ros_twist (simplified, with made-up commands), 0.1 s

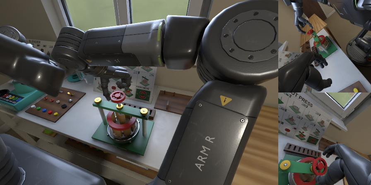R 424 -7 993, 0 0 -100, 94 -35 0, 66, tips 15 6 124, 24 87 125, 6 87 126, -10 40 66, -21 39 60. L 409 332 959, -2 1 -100, 1 100 1, 40, tips 15 -19 125, 24 -74 126, 6 -74 125, -10 -40 66, -22 -39 59. Base. Camera 112 -221 1288, 71 29 -64, 35 -94 -4

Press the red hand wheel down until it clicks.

right_twist: {linear: {x: 0.002, y: -0.001, z: -0.047}, angular: {x: 0.00, y: 0.00, z: 0.00}}
right_gripper: {position: 0.066}
right_thumb: {thumb_x: 0.000, thumb_y: 0.000, thumb_z: 0.000}
right_index: {index_x: 0.000, index_y: 0.000, index_z: 0.000}
right_middle: {middle_x: 0.000, middle_y: 0.000, middle_z: 0.000}
right_ring: {ring_x: 0.000, ring_y: 0.000, ring_z: 0.000}
right_little: {little_x: 0.000, little_y: 0.000, little_z: 0.000}
left_twist: {linear: {x: 0.000, y: 0.000, z: 0.000}, angular: {x: 0.00, y: 0.00, z: 0.00}}
left_gripper: {position: 0.040}
left_thumb: {thumb_x: 0.000, thumb_y: 0.000, thumb_z: 0.000}
left_index: {index_x: 0.000, index_y: 0.000, index_z: 0.000}
left_middle: {middle_x: 0.000, middle_y: 0.000, middle_z: 0.000}
left_ring: {ring_x: 0.000, ring_y: 0.000, ring_z: 0.000}
left_little: {little_x: 0.000, little_y: 0.000, little_z: 0.000}
cmd_vel: {linear: {x: 0.000, y: 0.000}, angular: {z: 0.00}}
